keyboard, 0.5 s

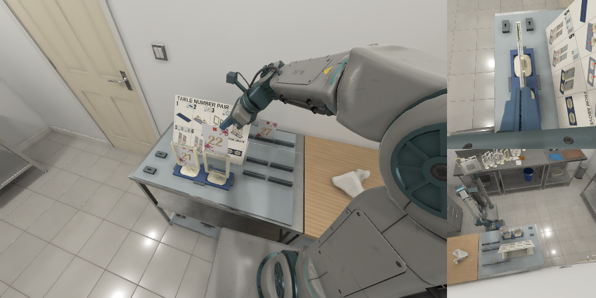R 1 370 429, -58 79 18, 30 0 95, 0. Base. Camera 746, 0 75 66, 100 0 0

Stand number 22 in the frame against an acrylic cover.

> f9 z3
